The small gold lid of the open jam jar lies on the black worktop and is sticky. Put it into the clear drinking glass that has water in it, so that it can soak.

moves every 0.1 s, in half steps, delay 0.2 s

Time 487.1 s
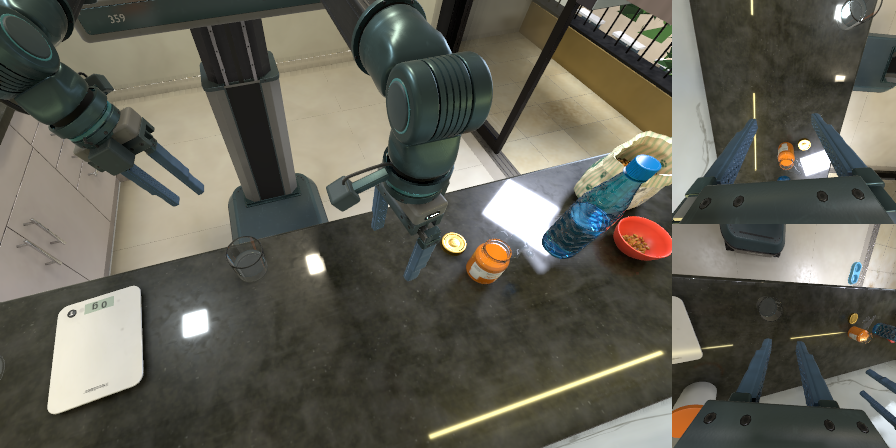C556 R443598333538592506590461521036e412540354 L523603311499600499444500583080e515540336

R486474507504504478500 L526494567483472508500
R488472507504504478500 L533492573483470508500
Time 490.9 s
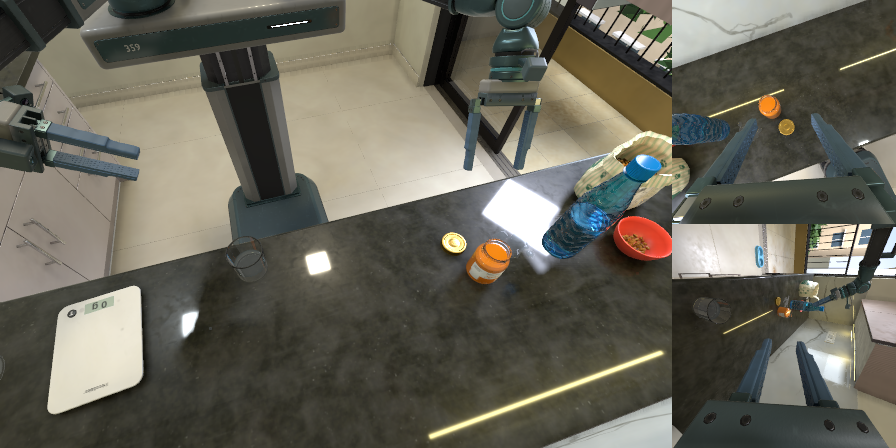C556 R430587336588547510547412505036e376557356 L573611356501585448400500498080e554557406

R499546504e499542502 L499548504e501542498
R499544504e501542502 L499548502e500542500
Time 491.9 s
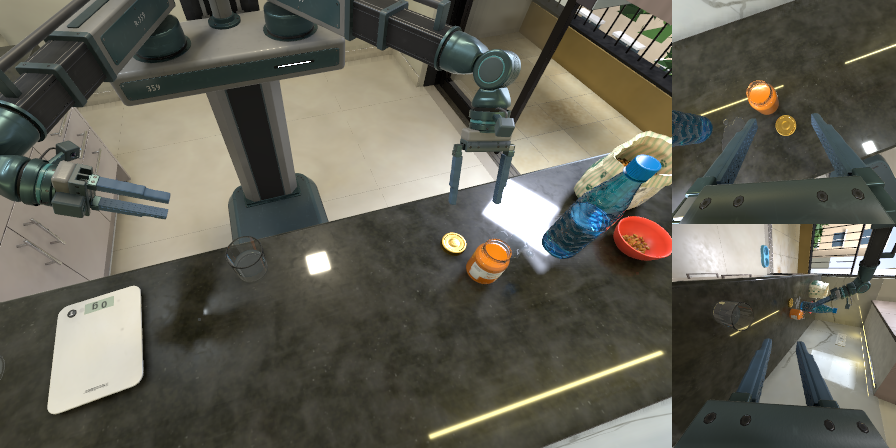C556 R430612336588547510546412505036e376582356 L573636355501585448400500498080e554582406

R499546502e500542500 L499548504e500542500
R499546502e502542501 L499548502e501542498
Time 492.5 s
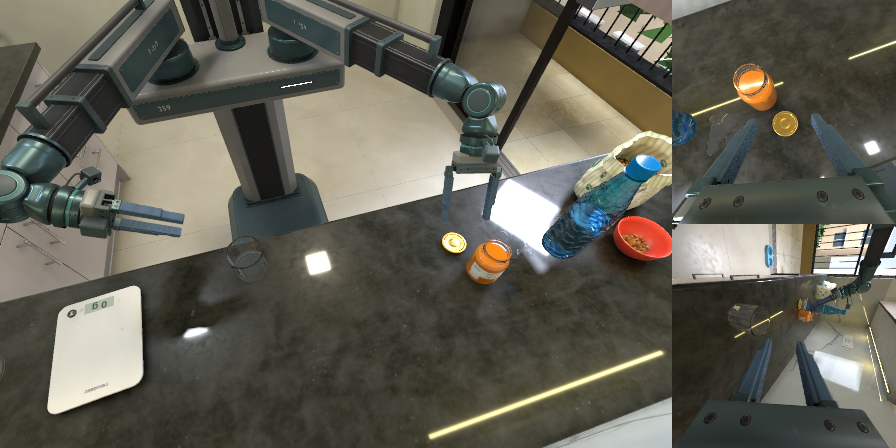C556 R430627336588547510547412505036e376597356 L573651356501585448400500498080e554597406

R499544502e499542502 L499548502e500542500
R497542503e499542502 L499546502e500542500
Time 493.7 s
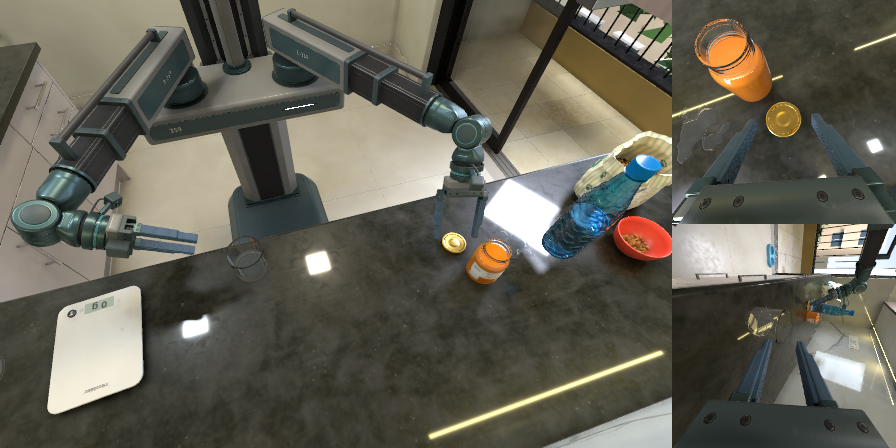C556 R430642336589545510545411505036e376613356 L573669355501589455400500498080e554613401

L500520500531500502500
L500512500523500500500
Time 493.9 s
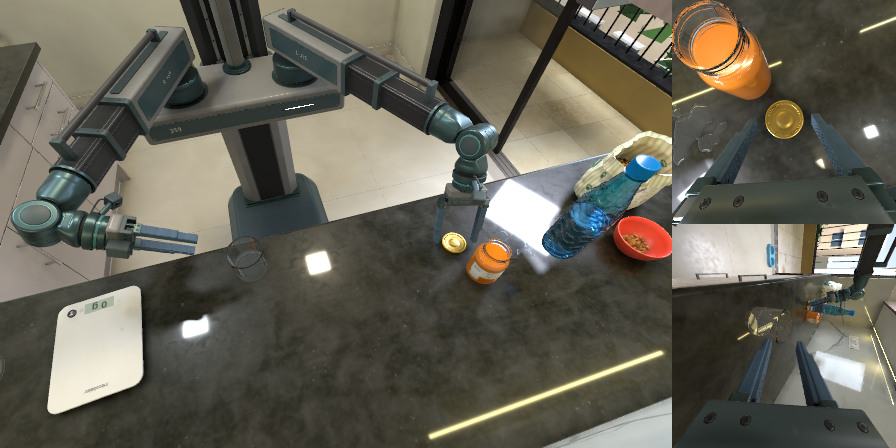C556 R430642336589545510545411505036e376613356 L574672355501593464400500498080e555613398

hold
hold
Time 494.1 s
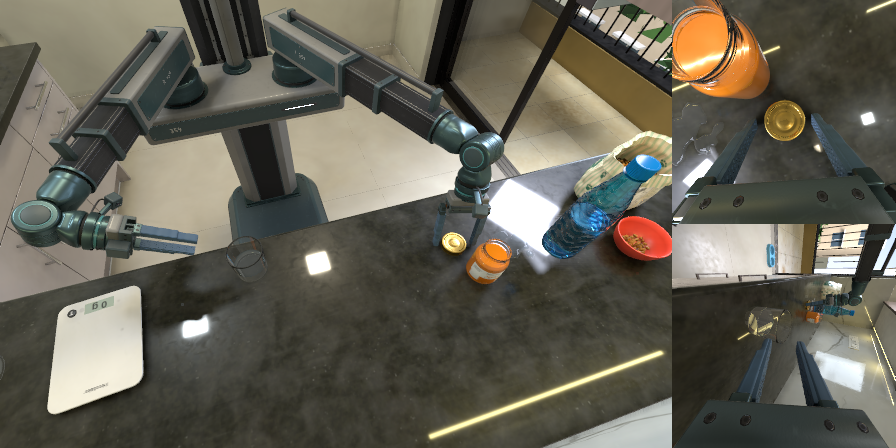C556 R430642336589545510545411505036e376613356 L574674355500597476400500498080e556613388

L499498504500500500500
L499498502500500500460
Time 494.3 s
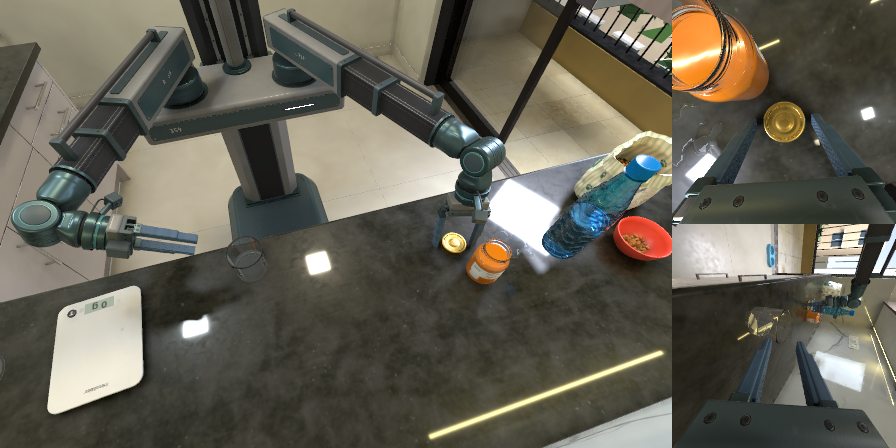C556 R430642336589545510545411505036e376613356 L574674355501597477400500498080e556613388

L499498502500500500460
L499498502500500500460
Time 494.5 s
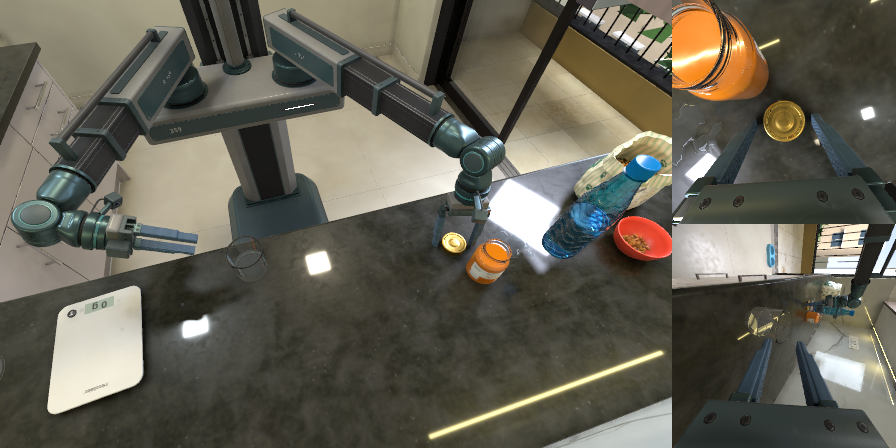C556 R430642336589545510545411505036e376613356 L574675355501597478400500498080e556613388

hold
hold
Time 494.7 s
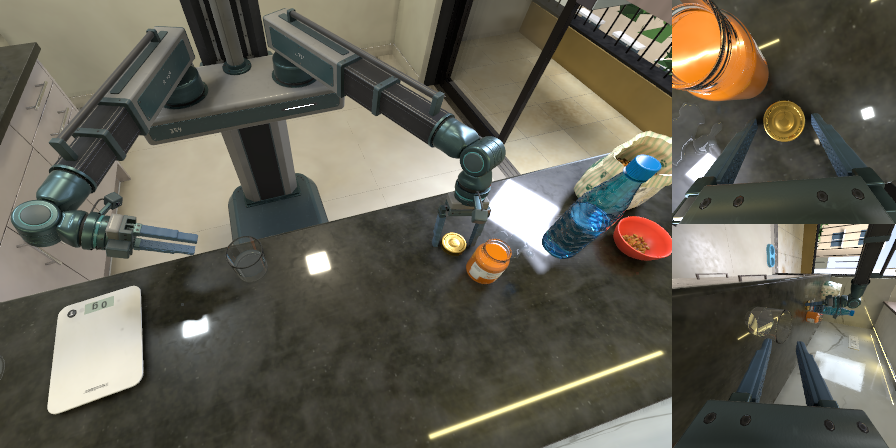C556 R430642336589545510545411505036e376613356 L574675355501597478400500498079e556613388

L500498500500500500460
L500498500500500500490
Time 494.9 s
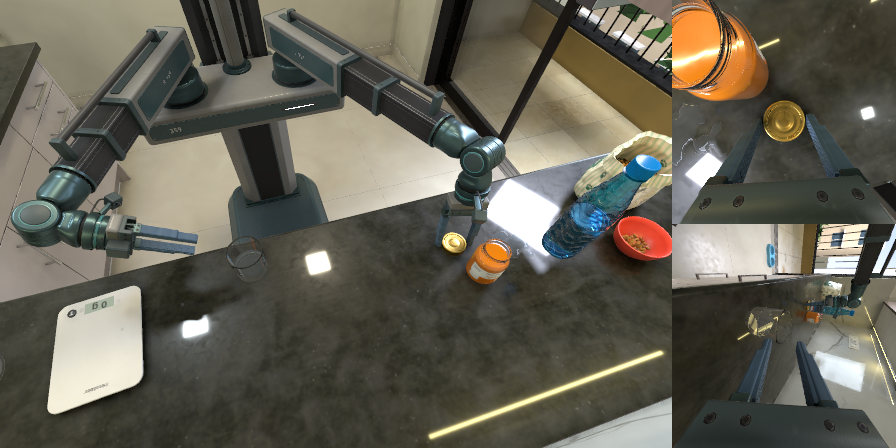C556 R430642336589545510545411505036e376613356 L574675355501597478400500498060e556613388

L499498502500500500490
L499498502498500499490
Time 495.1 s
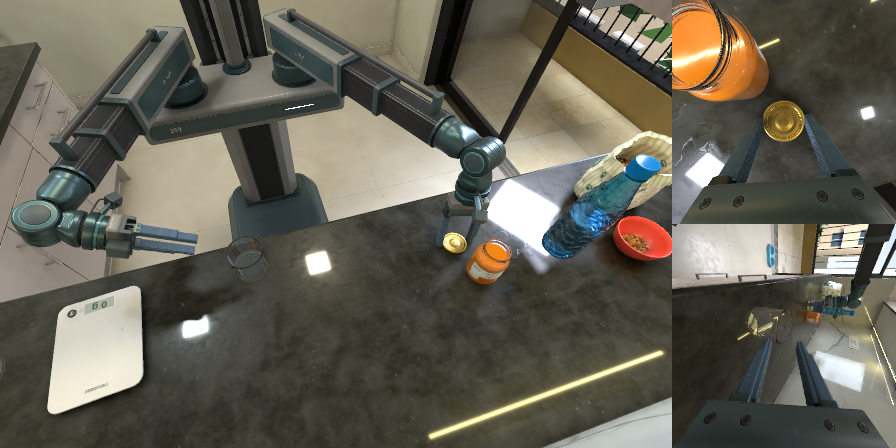C556 R430642336589545510545411505036e376613356 L574675355501598478400500498059e556613387

hold
hold
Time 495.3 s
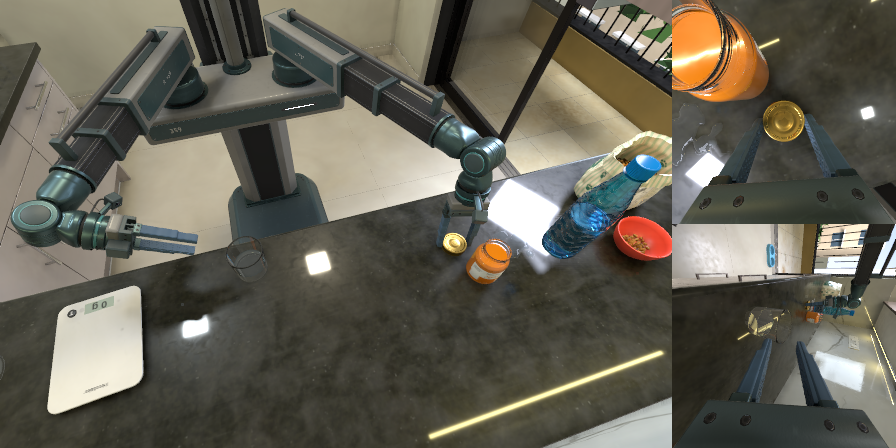C556 R430642336589545510545411505036e376613356 L574675355501597478400500498059e556613388

L499498502
hold
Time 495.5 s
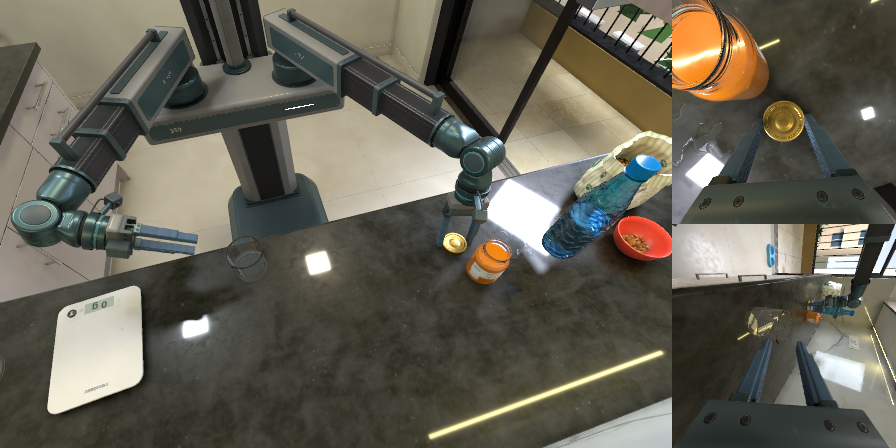C556 R430642336589545510545411505036e376613356 L574674355501597477400500498059e556613388

hold
R499492502 L499494502
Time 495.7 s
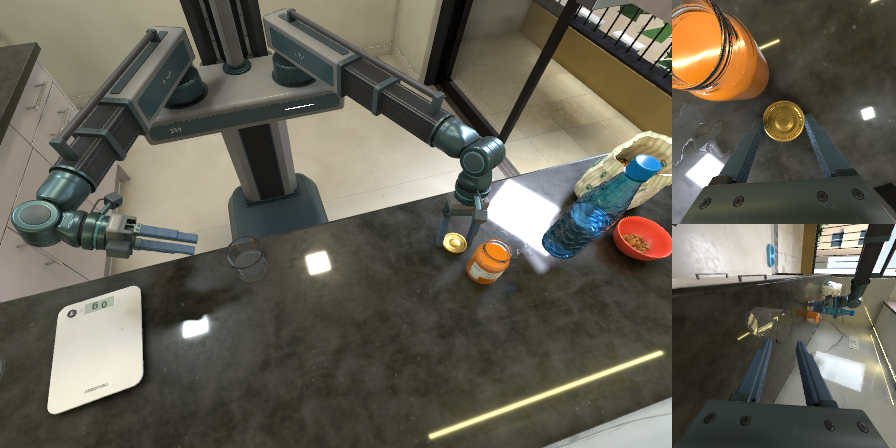C556 R430642336589545510545411505036e376613356 L574675355501597477400500498059e556613388

R499480502e499482502 L499480502e500482500
R499462502e499466502 L499462502e500466500
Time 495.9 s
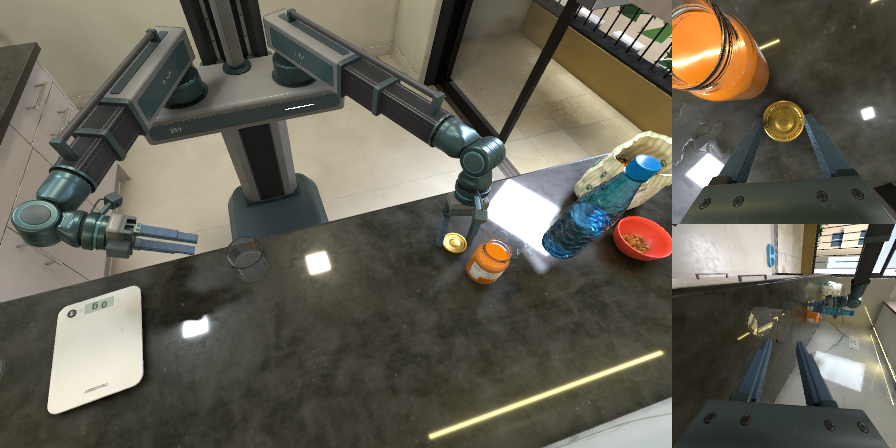C556 R430642336589545510545411505036e376613356 L574674355501597477400500498059e556613388

R499450502e498458501 L499450502e502458501
R498446501e498456501 L499446502e501456502
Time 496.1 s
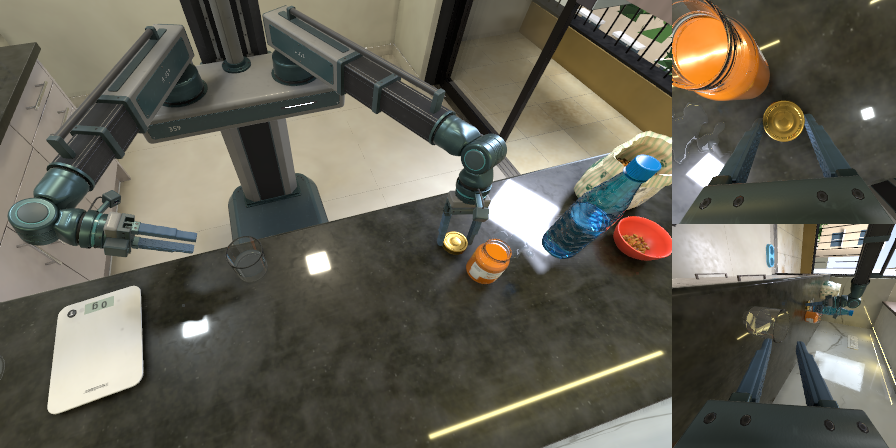C556 R430638336589545510545411505036e376609356 L574671355501597477400500498059e556609388

R498450501e498458501 L499448502e500458500
R499460502e501460502 L499458502e501460496
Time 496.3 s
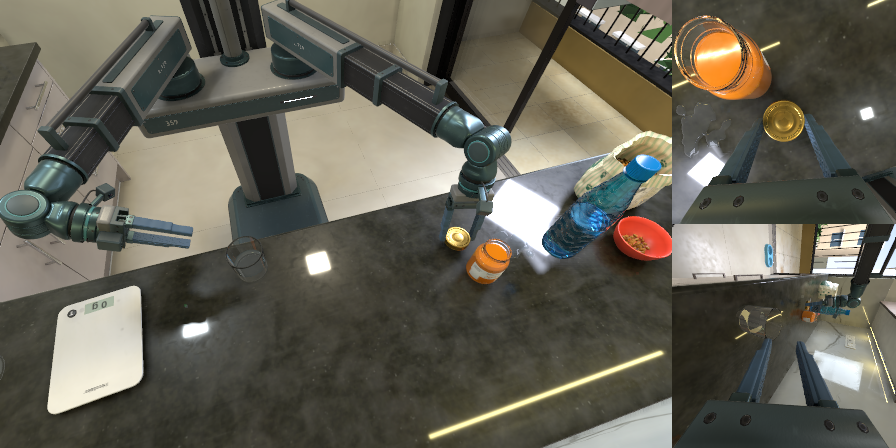C556 R430633336589545510545411505036e376604356 L574665355501597477400500498059e556604388

R499476502e501478502 L499476502502500501500e501478496
hold
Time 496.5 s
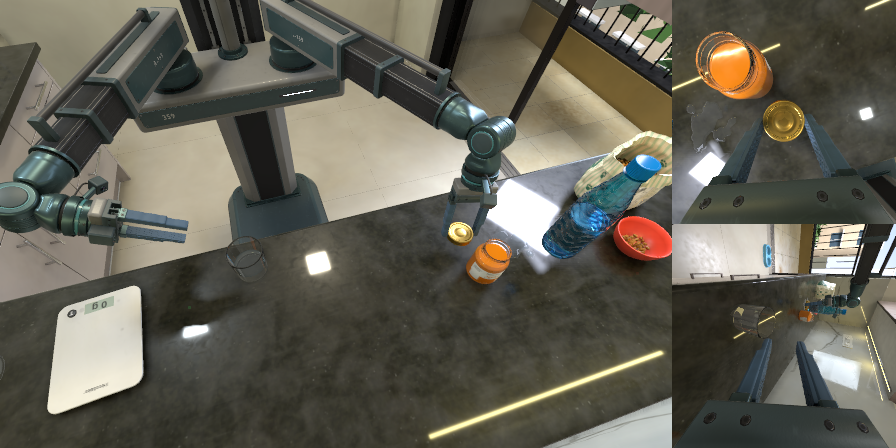C556 R429629336589545510545411505036e376602356 L574662355501597477400500498059e556602388

R499498502
L498498501
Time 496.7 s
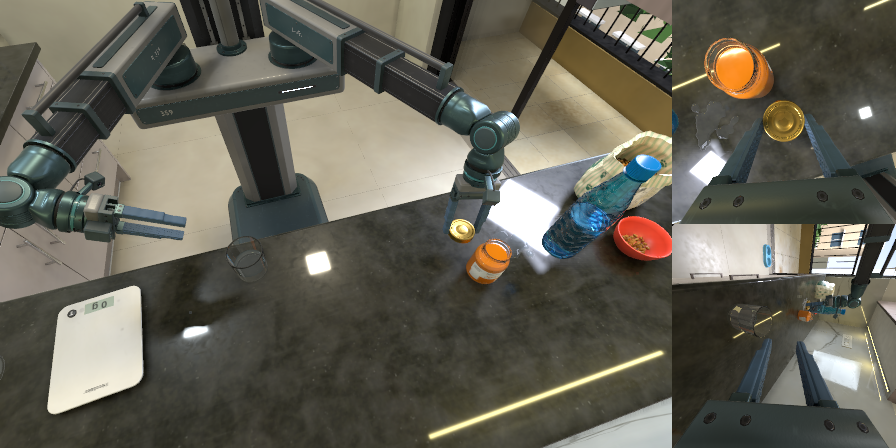C556 R429627336589545510545411505036e376599356 L574660355500597478400500498059e556599388

hold
hold
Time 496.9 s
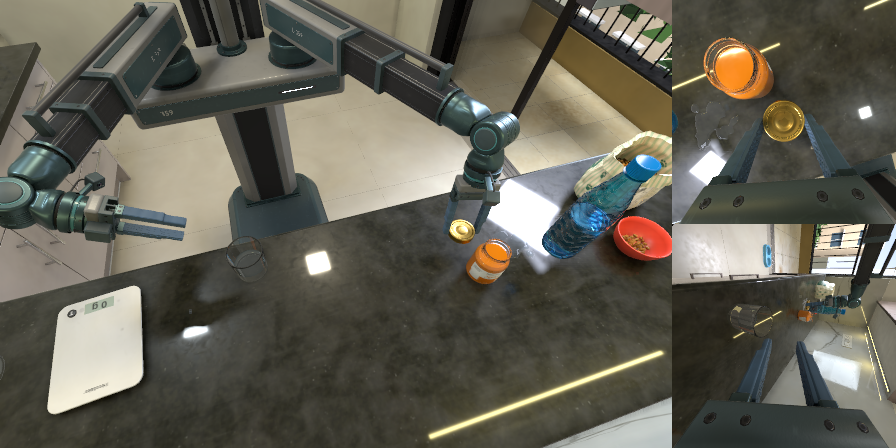C556 R430628336589545510545411505036e376599356 L574660355500597478400500498059e556599388

R501498502 L482496497497508503500
R503498503 L458492493492518506500
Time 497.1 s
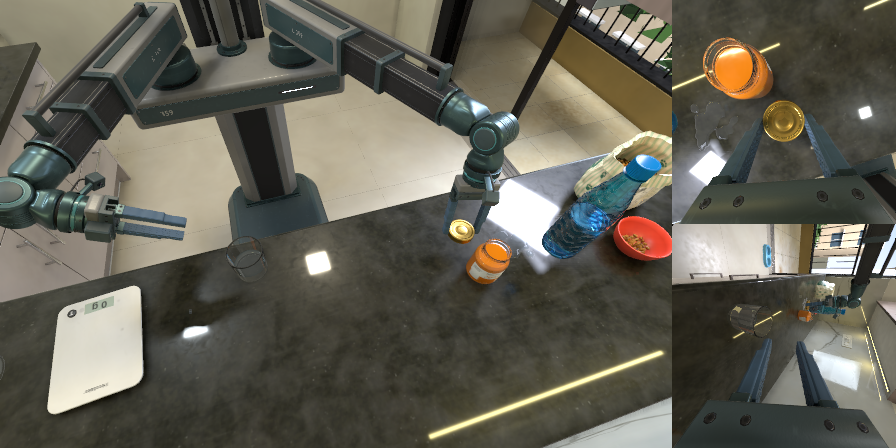C556 R430628336589545510545411505036e376599356 L574660355500597478400500498059e556599388

R505500503 L434490491490526508500
R508500502499500502500 L416488488487530509500
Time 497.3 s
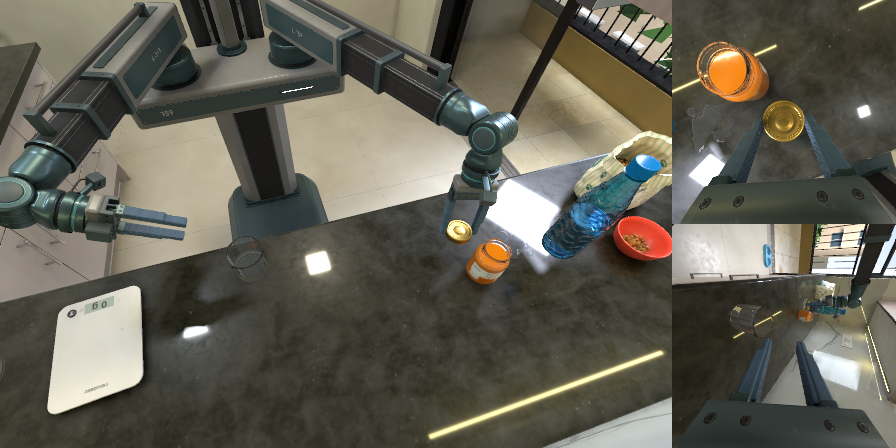C556 R430628336589546510545411505036e376599356 L569660354497597475400498505059e554599388

R508502502 L408486486487532511500
R508502502499500502500 L408486488489532512500
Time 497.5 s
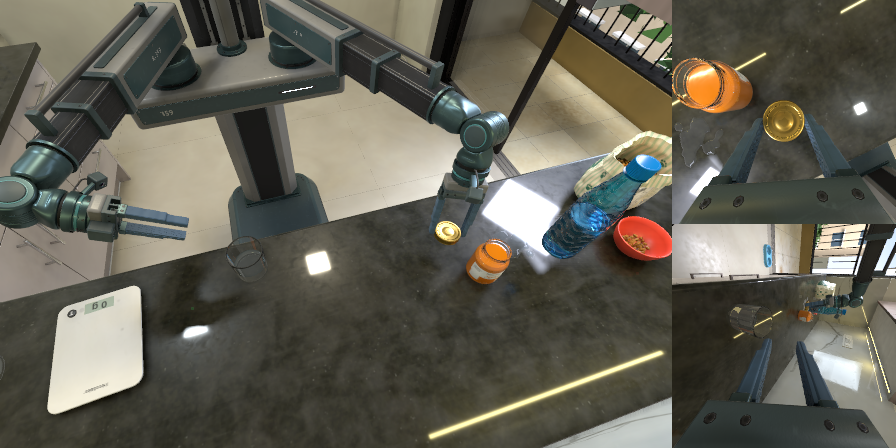C556 R431628337588546510546411505036e377599356 L560659352491595472401495517059e550599390

R510502503499500502500 L406484488489532512500
R510500503 L406484488487532511500
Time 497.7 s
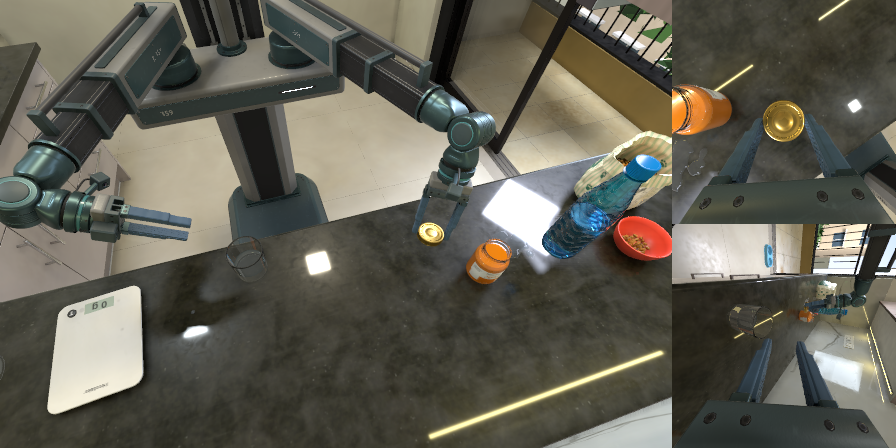C556 R432628337588547510547412505036e378599356 L550658351483594469405492529059e545599390

R508500502499500502500 L408482488487532511500
R508502502 L408482488489532512500
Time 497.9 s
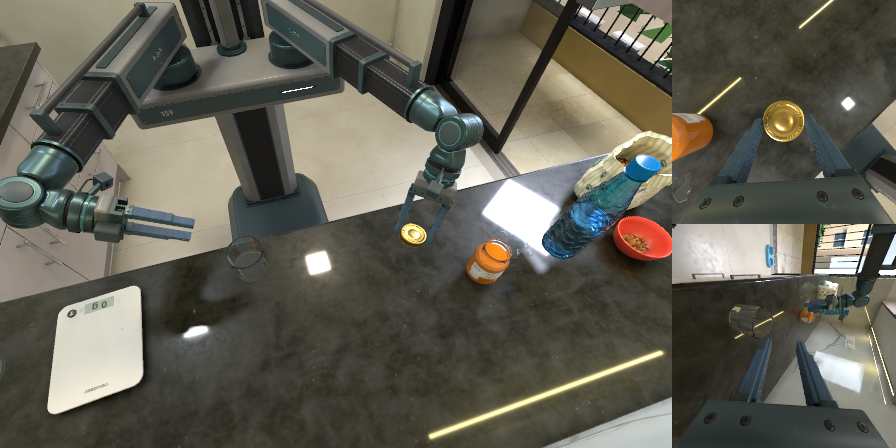C556 R433629337588547510547412505036e379599356 L539656349475591467409490541059e539599390

R510502503499500502500 L408480488489532512500
R509500504 L409480491487532511500
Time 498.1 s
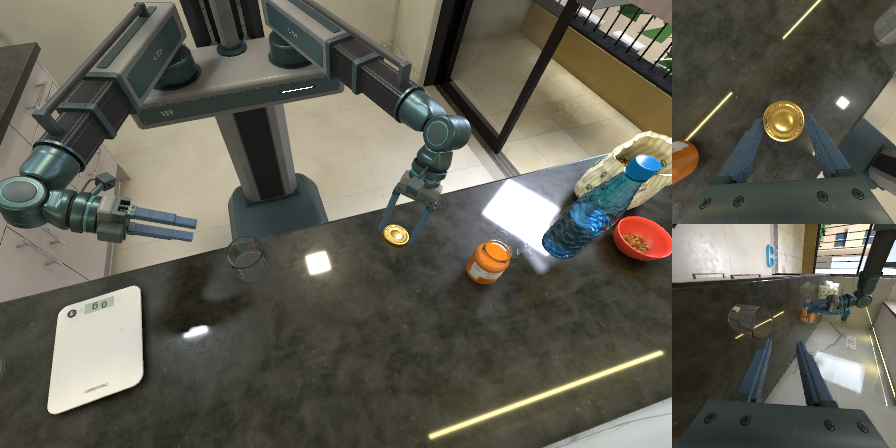C556 R434629336587548510548412505036e380599356 L532655348470589467414489550059e537599390

R509500504499500502500 L407478490487532511500
R510502503 L407478490489532512500
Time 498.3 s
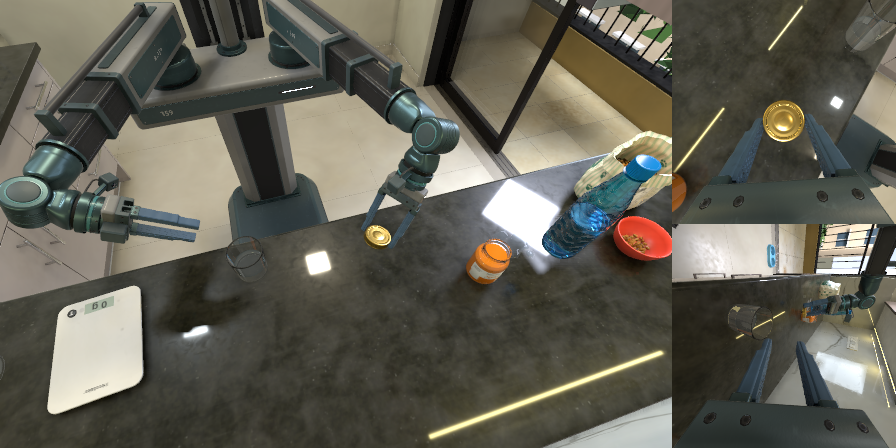C556 R435630337587549510548413505036e381599356 L521653347462587467421488560059e532599389

R510502503499500502500 L409478491489532512500
R508502502 L409476491489532512500
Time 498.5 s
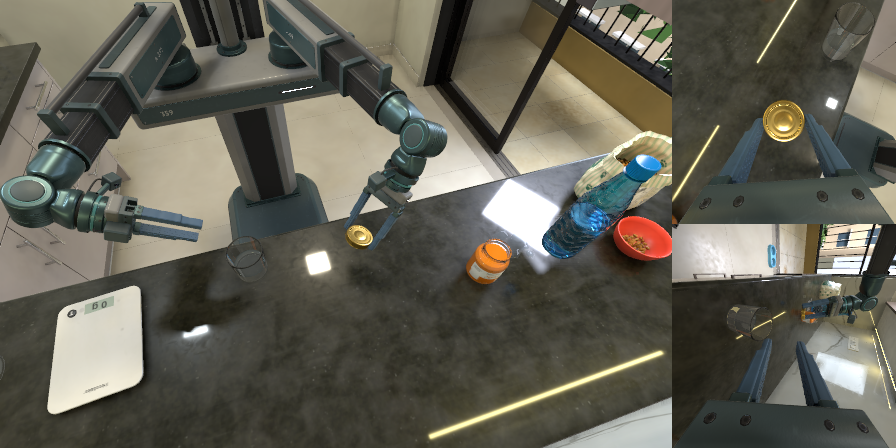C556 R436630337586549510549413505036e383599356 L508651345453583469432488572059e525599386

R508500502499500502500 L407476492489532512500
R510500503 L409476493487532511500
